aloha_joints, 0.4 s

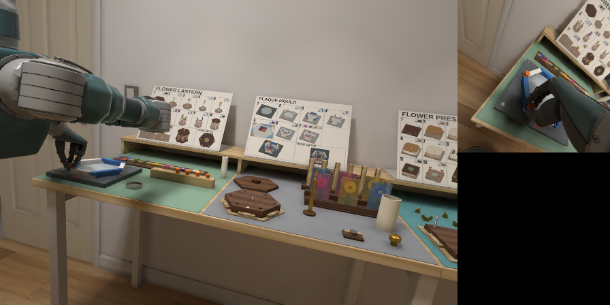R joints 80 -4 -98 123 -138 106 -67, 318 181 52, 2 2 -100, 98 18 3, 7, tips 14 34 124, 25 55 126, 6 56 125, -10 43 56, -22 42 51. Torso joints 660. Base. Camera -257 -688 334, 89 41 -20, 44 -89 10
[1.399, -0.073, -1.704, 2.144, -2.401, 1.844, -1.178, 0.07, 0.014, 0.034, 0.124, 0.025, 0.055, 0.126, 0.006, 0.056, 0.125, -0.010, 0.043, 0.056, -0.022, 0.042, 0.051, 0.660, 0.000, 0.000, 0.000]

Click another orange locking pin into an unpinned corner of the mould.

[1.418, -0.076, -1.675, 2.154, -2.368, 1.863, -1.181, 0.13, 0.014, 0.030, 0.124, 0.026, 0.057, 0.126, 0.006, 0.059, 0.125, -0.010, 0.042, 0.056, -0.021, 0.041, 0.052, 0.660, 0.000, 0.000, 0.000]
